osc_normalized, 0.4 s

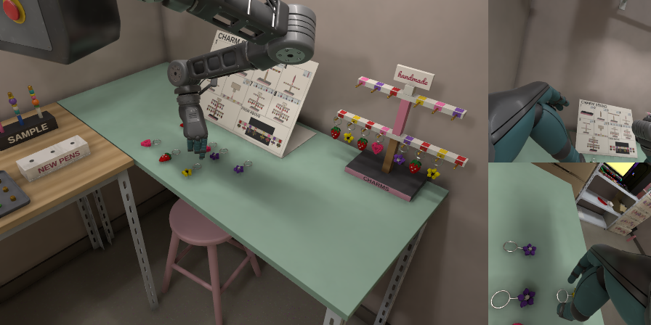R 234 -204 61, 11 11 -99, -76 -64 -15, 23, tips 15 21 124, 14 73 125, 7 44 74, -10 40 66. L 242 254 328, 15 -84 -52, -92 7 -38, 96, tips 15 12 123, 21 -106 124, 4 -106 125, -13 -107 122. Base. Camera -551 -703 724, 72 33 -61, 41 -91 0

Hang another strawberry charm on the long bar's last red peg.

[-0.126, 0.548, -0.003, 0.160, 0.363, 0.068, 0.51, 0.000, 0.000, 0.000, 0.000, 0.000, 0.000, 0.000, 0.000, 0.000, 0.000, 0.000, 0.000, 0.000, 0.000, 0.000, 0.000, 0.000, 0.000, -1.00, 0.000, 0.000, 0.000, 0.000, 0.000, 0.000, 0.000, 0.000, 0.000, 0.000, 0.000, 0.000, 0.000, 0.000, 0.000]
